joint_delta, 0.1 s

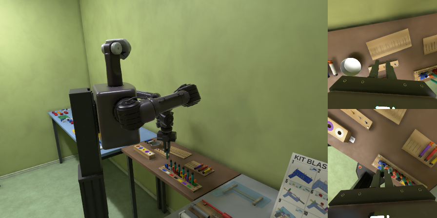R joints 98 -11 -111 92 -65 7 138, 340 133 131, -1 5 -100, 82 -57 -4, 10. L joints 87 84 -104 110 -62 -4 -66, 425 379 125, 17 -12 -98, -1 -99 12, 19. Torso joints 728. Base. Camera -94 -1100 741, 32 91 -26, 94 -34 -5

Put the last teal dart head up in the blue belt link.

R492480484492490492509499 L529424477425422502657500 T502 B500500500
